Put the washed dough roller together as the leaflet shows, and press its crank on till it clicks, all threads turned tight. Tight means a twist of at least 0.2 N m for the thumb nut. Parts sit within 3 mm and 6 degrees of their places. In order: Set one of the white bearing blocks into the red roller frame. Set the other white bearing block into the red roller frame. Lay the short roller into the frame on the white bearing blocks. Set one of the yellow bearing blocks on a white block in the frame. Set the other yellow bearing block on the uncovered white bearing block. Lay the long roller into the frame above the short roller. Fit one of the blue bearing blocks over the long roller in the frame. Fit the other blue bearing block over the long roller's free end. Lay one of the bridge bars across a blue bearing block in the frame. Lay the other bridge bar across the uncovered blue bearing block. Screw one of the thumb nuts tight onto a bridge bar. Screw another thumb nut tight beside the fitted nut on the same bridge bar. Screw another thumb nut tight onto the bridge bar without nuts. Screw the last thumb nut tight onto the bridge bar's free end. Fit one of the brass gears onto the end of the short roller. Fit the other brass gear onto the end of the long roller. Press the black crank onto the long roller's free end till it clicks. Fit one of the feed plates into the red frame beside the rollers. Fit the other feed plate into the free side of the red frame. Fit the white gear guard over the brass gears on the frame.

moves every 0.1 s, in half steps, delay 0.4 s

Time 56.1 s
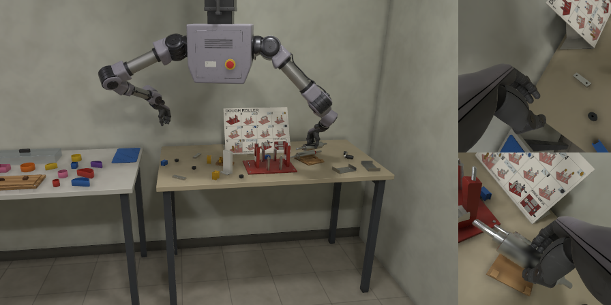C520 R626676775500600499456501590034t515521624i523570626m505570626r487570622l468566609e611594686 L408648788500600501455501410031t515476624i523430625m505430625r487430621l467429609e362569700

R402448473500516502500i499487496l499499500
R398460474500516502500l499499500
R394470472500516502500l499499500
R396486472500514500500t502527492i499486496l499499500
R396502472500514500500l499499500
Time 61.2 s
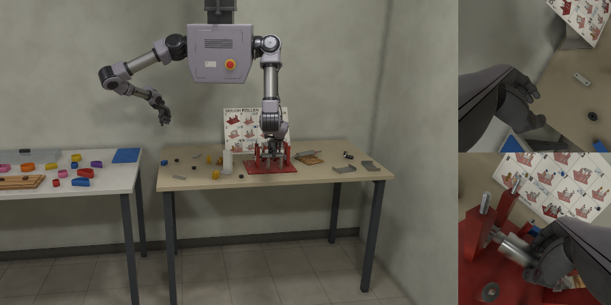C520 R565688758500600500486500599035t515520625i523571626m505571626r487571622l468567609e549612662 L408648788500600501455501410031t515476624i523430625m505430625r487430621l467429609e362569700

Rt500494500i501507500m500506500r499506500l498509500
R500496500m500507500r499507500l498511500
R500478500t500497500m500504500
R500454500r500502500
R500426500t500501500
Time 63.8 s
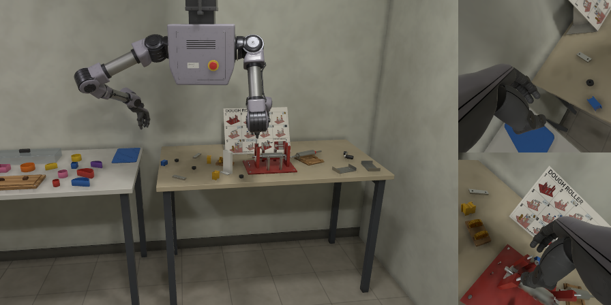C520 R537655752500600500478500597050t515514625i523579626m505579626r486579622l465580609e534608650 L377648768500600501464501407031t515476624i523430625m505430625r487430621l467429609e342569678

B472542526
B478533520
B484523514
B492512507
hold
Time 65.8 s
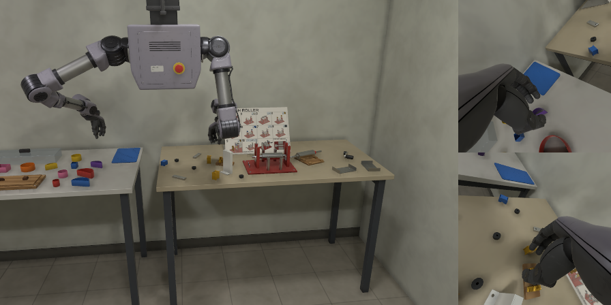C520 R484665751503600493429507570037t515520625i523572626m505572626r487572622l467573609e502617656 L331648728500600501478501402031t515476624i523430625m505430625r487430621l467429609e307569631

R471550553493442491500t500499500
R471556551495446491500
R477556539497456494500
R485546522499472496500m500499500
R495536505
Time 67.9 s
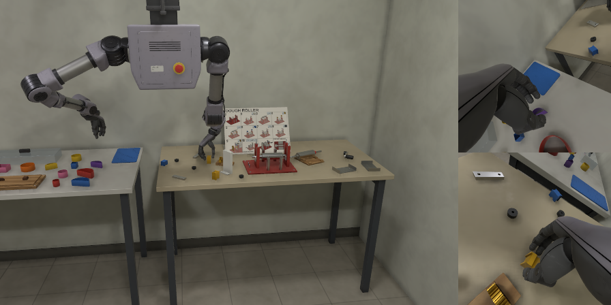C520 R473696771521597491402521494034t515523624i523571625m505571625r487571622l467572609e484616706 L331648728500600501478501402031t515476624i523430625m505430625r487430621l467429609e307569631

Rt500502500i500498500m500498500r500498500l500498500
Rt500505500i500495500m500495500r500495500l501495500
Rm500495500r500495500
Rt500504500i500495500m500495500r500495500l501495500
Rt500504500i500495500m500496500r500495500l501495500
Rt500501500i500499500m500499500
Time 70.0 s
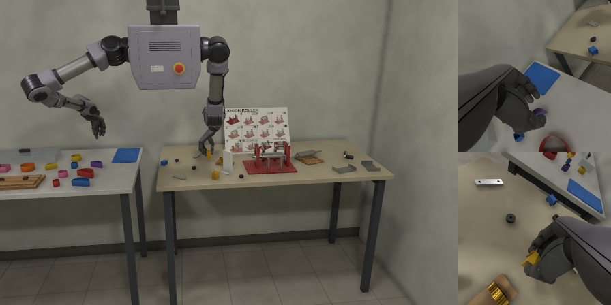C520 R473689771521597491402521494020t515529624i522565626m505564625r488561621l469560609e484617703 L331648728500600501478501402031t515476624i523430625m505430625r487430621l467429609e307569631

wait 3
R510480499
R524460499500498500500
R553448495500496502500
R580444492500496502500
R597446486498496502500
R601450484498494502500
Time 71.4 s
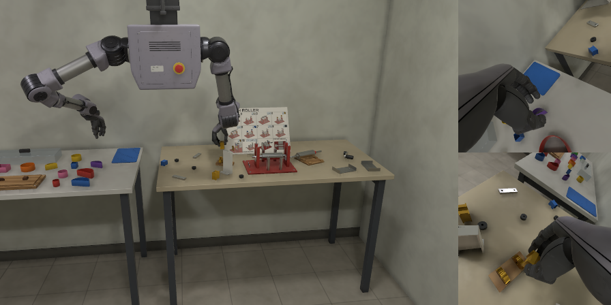C520 R495672768520598492402519489020t515529624i522565626m505564625r488561621l469560609e502618699 L331648728500600501478501402031t515476624i523430625m505430625r487430621l467429609e307569631

R600458472498494502500
R599458468498494504500
R597462466498494504500
R588482461500494502500
R574506459
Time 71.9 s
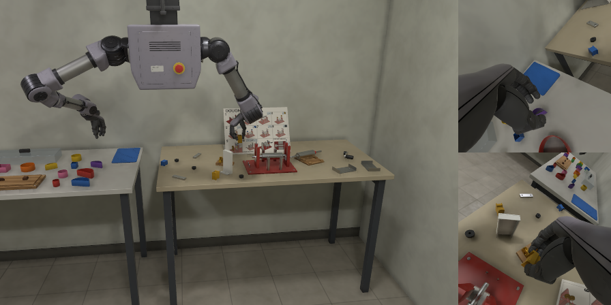C520 R521661762519598492403517482020t515529624i522565626m505564625r488561621l469560609e530609695 L331648728500600501478501402031t515476624i523430625m505430625r487430621l467429609e307569631

R542528473498498502500i500494498r500499500
R515536490
R498530500
R498520500
R502510500500500498500
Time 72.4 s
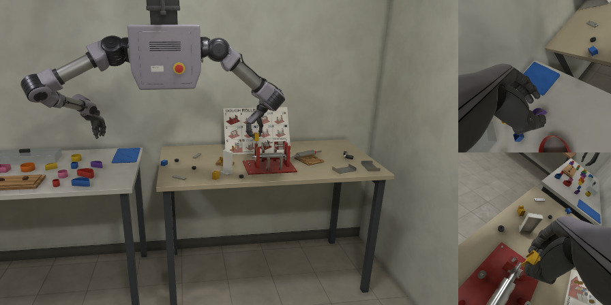C520 R542657753518598492404516478020t515529624i522565626m505564625r488561621l469560609e554592688 L331648728500600501478501402031t515476624i523430625m505430625r487430621l467429609e307569631

hold
hold
hold
R498500498504502501500
R497502496506502499500
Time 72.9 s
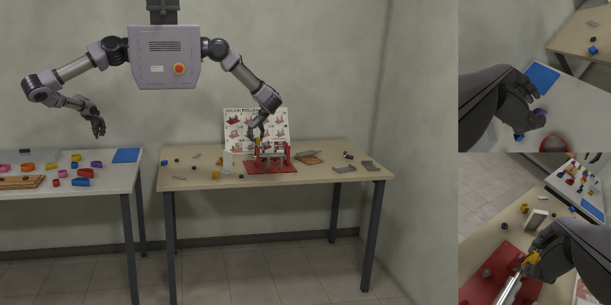C520 R543663753518598491404515477020t515529624i522564625m505564625r488562622l469560609e551595688 L331648728500600501478501402031t515476624i523430625m505430625r487430621l467429609e307569631

R499504496504502499500
R498506500
R500508502
R500510500
R500512500
R500510500
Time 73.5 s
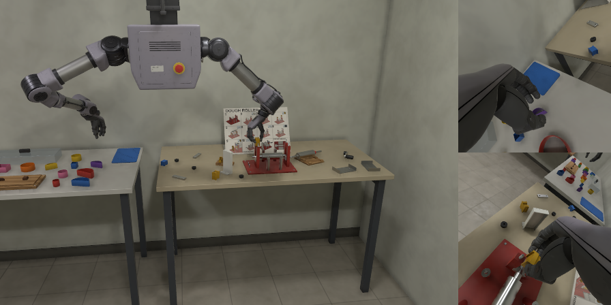C520 R543663752518598494404516479020t515529624i522564625m505564625r488562622l469560609e553594686 L331648728500600501478501402031t515476624i523430625m505430625r487430621l467429609e307569631

R500506500
hold
hold
hold
R498518500
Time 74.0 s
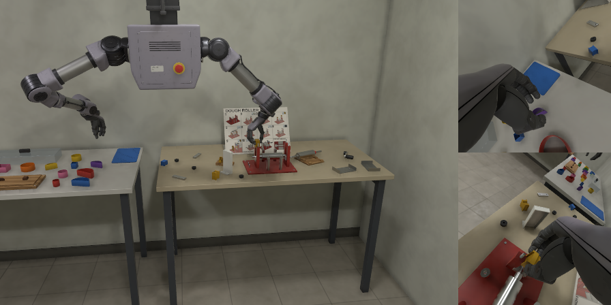C520 R543666752518598493404516479020t515529624i522564625m505564625r488562622l469560609e551596686 L331648728500600501478501402031t515476624i523430625m505430625r487430621l467429609e307569631

R498536500
R496548499
R498546500
R498544500
R498542500
R498530500i500495499m500499500r500498499
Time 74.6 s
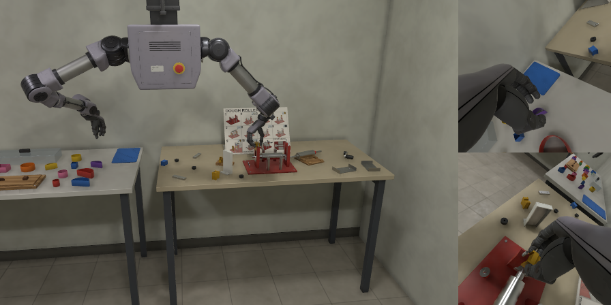C520 R543671752518598494404516479020t515529624i522564625m505563625r488562622l469560609e548598687 L331648728500600501478501402031t515476624i523430625m505430625r487430621l467429609e307569631

R498518500
hold
hold
hold
Rt501508498i500497499r500499500
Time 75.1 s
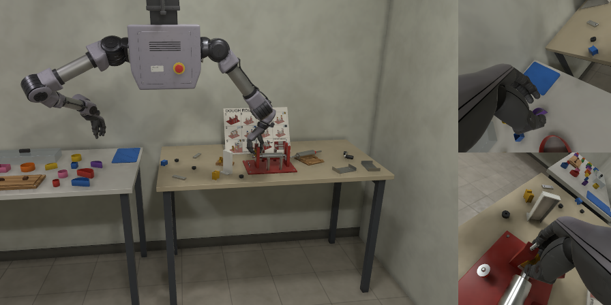C520 R542680752518598493404516479020t515529624i522564625m505563625r488561622l469560609e541603690 L331648728500600501478501402031t515476624i523430625m505430625r487430621l467429609e307569631

Rt500503500i500499500r500499500
Rt500499500i500501500m500501500r500501500
Rl500501500
R500502500i500501500m500502500r500501500l500502500
R500498500t500499500i500501500m500502500r500502500
R500482500t500497500i500503500m500503500r500504500l499503500
R500462500t500494500i501506500m500506500r499508500l498507500
R502442500r499507500l498509500
R494428501500502500500t500498500l498507500
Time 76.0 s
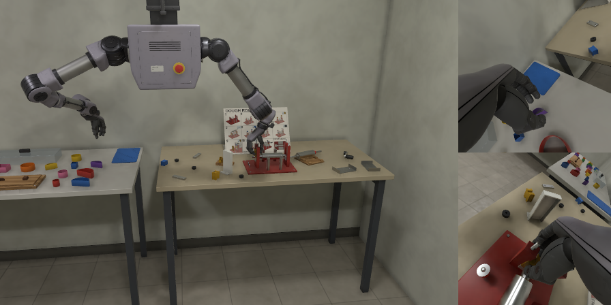C520 R542681752518598494404516479023t515527625i522565625m505565625r488562622l469561609e540604690 L331648728500600501478501402031t515476624i523430625m505430625r487430621l467429609e307569631

R464428499500506500500t500501500r500502500
R430440495500512500500
R403460484500520500500
R397478473500524500500
R396494459500526500500
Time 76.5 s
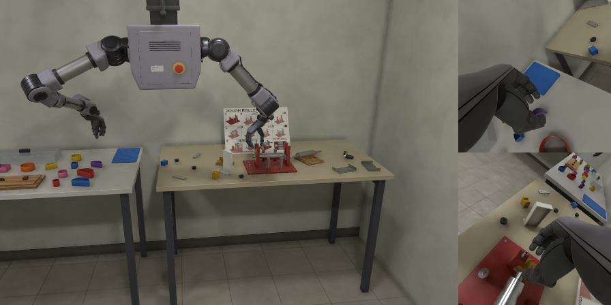C520 R541668752519598494404517480035t515521625i523571625m505571625r487571622l467571609e548599687 L331648728500600501478501402031t515476624i523430625m505430625r487430621l467429609e307569631

R398504449500528500500
R405512440500530500500
R410516432500530500500
R416524427498530498500
R423532426498530498500
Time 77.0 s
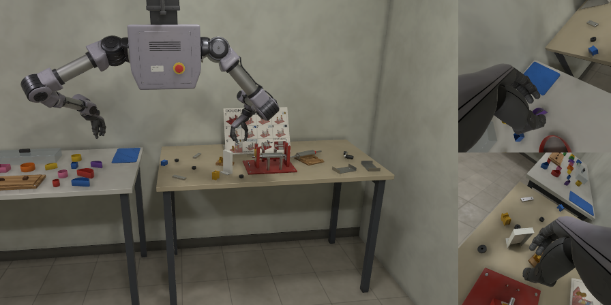C520 R517661746518598491402518498034t515522625i523571625m505571625r487571622l467572609e546600677 L331648728500600501478501402031t515476624i523430625m505430625r487430621l467429609e307569631

R427542422498528498500
R437552424500526498500
R448568431500522498500
R461580443500520498500
R476574465500514500500
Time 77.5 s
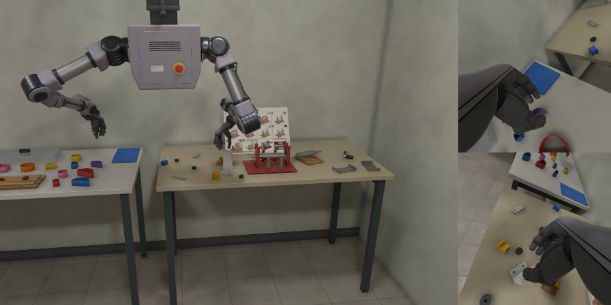C520 R495667728516598485405520525034t515522625i523571625m505571625r487571622l467572609e525611655 L331648728500600501478501402031t515476624i523430625m505430625r487430621l467429609e307569631

R490560483500508500500
R499540496
R500526500
hold
hold
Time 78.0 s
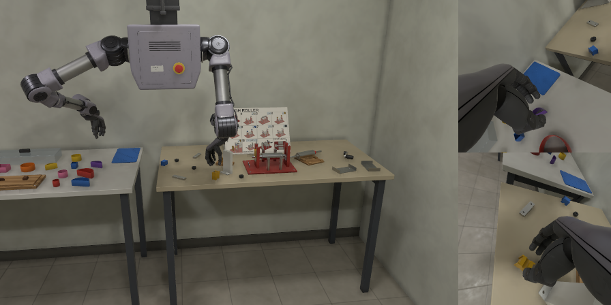C520 R484684713514597482411521541034t515522625i523571625m505571625r487571622l467572609e499611638 L331648728500600501478501402031t515476624i523430625m505430625r487430621l467429609e307569631

R500500500
hold
R500502500
R498514500
R496528499
R498534500498502500500
R500532500
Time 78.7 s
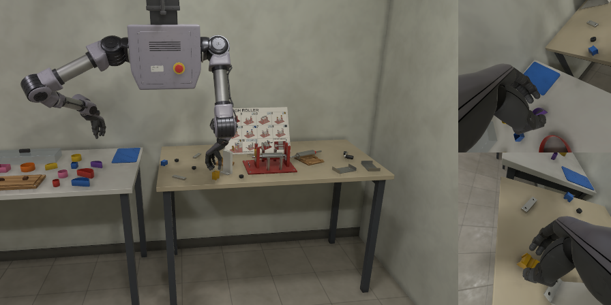C520 R484689713514597482411521541034t515522625i523571625m505571625r487571622l467572609e498611639 L331648728500600501478501402031t515476624i523430625m505430625r487430621l467429609e307569631

R500526500500500500500
R500520500
R500510500
hold
R500500500
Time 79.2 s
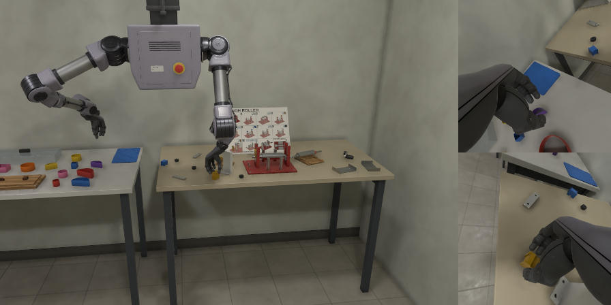C520 R484695713514597481412521542034t515522625i523571625m505571625r487571622l467572609e497612641 L331648728500600501478501402031t515476624i523430625m505430625r487430621l467429609e307569631

hold
Rt500503500i500498500m500498500r500498500l500498500
Rt500506500i500495500m500495500r500495500l501495500
Rt500506500m500495500
Rt500506500i500495500m500495500r500495500l501495500
Rt500502500m500498500r500495500l501496500
Rt501504498i500498499r500495500l501495500
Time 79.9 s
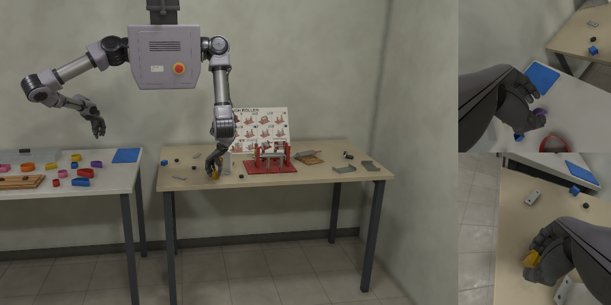C520 R484698713514597481411521541033t515523625i523571625m505571625r487571622l467571609e497613642 L331648728500600501478501402031t515476624i523430625m505430625r487430621l467429609e307569631

Rt501509497i500496499m500499499
Rt501510497m500498499
Ri500495499
R500496500i500494498r500498499
R500490500
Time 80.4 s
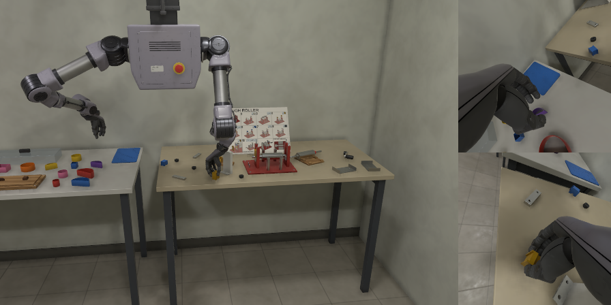C520 R484698713514597482411521541022t515529625i522566625m505565626r488563622l468563609e497613642 L331648728500600501478501402031t515476624i523430625m505430625r487430621l467429609e307569631

R500476500m500498499
R500460500t500508498
R500432500
R500412500
R500398500
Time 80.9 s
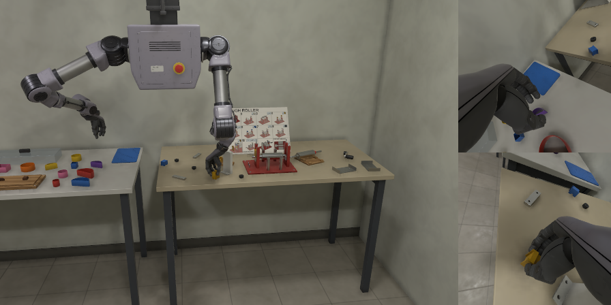C520 R484697713514597482411521541020t515530624i522566625m505565625r488562622l469562609e497613641 L331648728500600501478501402031t515476624i523430625m505430625r487430621l467429609e307569631

R500396500
R500396500
R500398502
R500412500
R500430500
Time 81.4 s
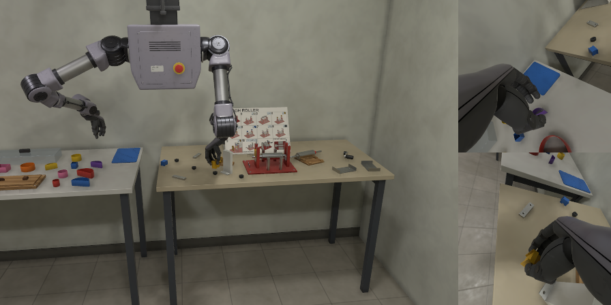C520 R484679713514597482411521541020t515530624i522565625m505565625r488562622l469562609e498610636 L331648728500600501478501402031t515476624i523430625m505430625r487430621l467429609e307569631

R500460500
hold
R500498500
hold
R500500500 B500499500
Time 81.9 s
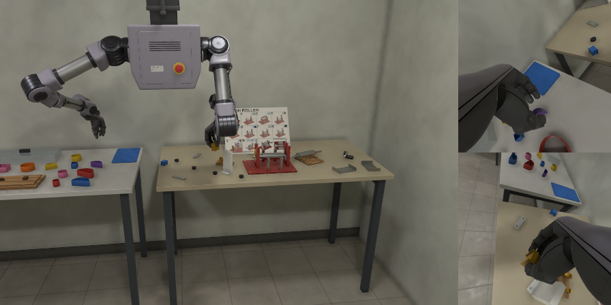C520 R484655713514597482411521542020t515530624i522565625m505565625r488563622l469562609e500609635 L331648728500600501478501402031t515476624i523430625m505430625r487430621l467429609e307569631

B501493500
B503481500
B505467500
B507455500
B509445500
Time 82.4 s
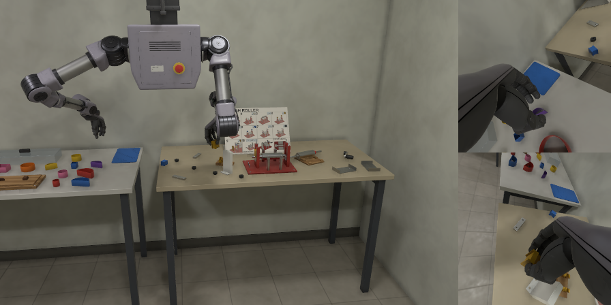C520 R484654713514597482411521541020t515530624i522565625m505565625r488563622l469562609e500609635 L331648728500600501478501402031t515476624i523430625m505430625r487430621l467429609e307569631

B510439500
B510435500
B510434500
B510436500
B509443500
